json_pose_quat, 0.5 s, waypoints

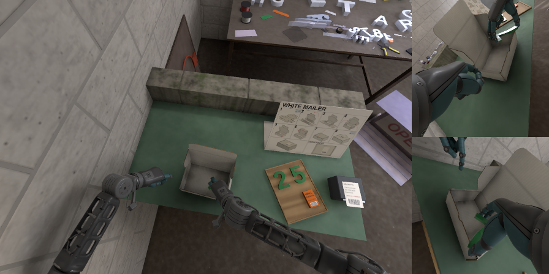R 302 -62 979, -1 0 -100, 94 35 -1, 85, tips 14 -3 124, 24 97 125, 6 97 125, -10 42 56. L 373 196 1009, 0 6 -100, -49 87 5, 0, tips 33 -78 95, 28 -109 122, 5 -40 64, -10 -38 59. Base. Head -5 66. Camera 219 -5 1811, 41 -4 -91, -9 -100 0
{"right": {"position": [0.302, -0.062, 0.979], "rotation": [0.003, -0.570, -0.822, 0.004], "gripper": 0.085, "thumb": [0.014, -0.003, 0.124], "index": [0.024, 0.097, 0.125], "middle": [0.006, 0.097, 0.125], "ring": [-0.010, 0.042, 0.056]}, "left": {"position": [0.373, 0.196, 1.009], "rotation": [0.009, -0.254, 0.967, 0.030], "gripper": 0.000, "thumb": [0.033, -0.078, 0.095], "index": [0.028, -0.109, 0.122], "middle": [0.005, -0.040, 0.064], "ring": [-0.010, -0.038, 0.059]}, "base": [0.000, 0.000, 0.000], "head": [-0.088, 1.151]}

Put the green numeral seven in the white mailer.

{"right": {"position": [0.373, 0.004, 0.966], "rotation": [0.002, -0.567, -0.823, 0.002], "gripper": 0.070, "thumb": [0.015, 0.013, 0.126], "index": [0.024, 0.088, 0.126], "middle": [0.006, 0.090, 0.125]}, "left": {"rotation": [0.009, -0.254, 0.967, 0.029], "thumb": [0.033, -0.078, 0.094], "index": [0.029, -0.109, 0.122]}}
